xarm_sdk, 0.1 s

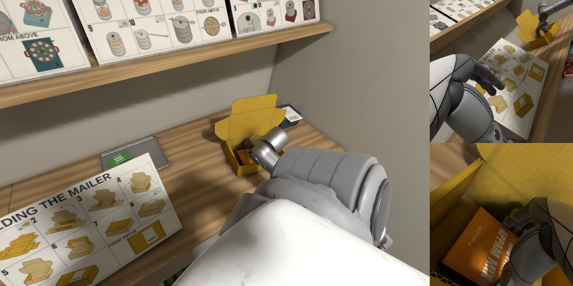R 287 -631 23, -5 -5 -100, 79 -62 -1, 97, tips 9 -5 134, 24 108 135, 6 108 136, -11 108 132. L 383 302 227, 11 -41 -91, -23 88 -42, 84, tips 10 0 134, 26 -101 135, 7 -101 135, -11 -44 71. Base. Head -54 46. Camera 99 -65 697, 40 -57 -72, -81 -58 0
right.set_servo_cartesian([287.2, -631.0, 23.2, -179.6, 4.0, 52.0])
right.set_gripper_position(792)
right.move_thumb(9.5, -4.9, 134.4)
right.move_index(24.2, 107.9, 135.4)
right.move_middle(6.2, 107.9, 135.8)
right.move_ring(-11.2, 107.9, 131.7)
left.set_servo_cartesian([382.9, 301.7, 226.9, -155.0, 0.2, -165.1])
left.set_gripper_position(691)
left.move_thumb(10.4, -0.4, 134.1)
left.move_index(25.7, -100.9, 135.4)
left.move_middle(6.6, -101.0, 135.3)
left.move_ring(-10.6, -43.5, 71.1)
base.move(0.0, 0.0, 0.0)
head.move(-54.4, 45.9)

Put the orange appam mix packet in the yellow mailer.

right.set_servo_cartesian([287.6, -631.5, 19.7, -179.8, 4.0, 52.0])
right.set_gripper_position(789)
right.move_thumb(9.5, -5.9, 134.4)
right.move_index(24.2, 108.9, 135.4)
right.move_middle(6.1, 108.9, 135.8)
right.move_ring(-11.2, 107.9, 132.7)
left.set_servo_cartesian([383.2, 301.6, 226.9, -154.9, 0.2, -165.1])
left.set_gripper_position(693)
left.move_thumb(10.2, -0.6, 134.1)
left.move_index(25.8, -101.4, 135.3)
left.move_middle(6.5, -101.6, 135.3)
left.move_ring(-10.5, -43.5, 71.2)
base.move(-0.1, 0.0, 0.0)
head.move(-54.3, 45.9)
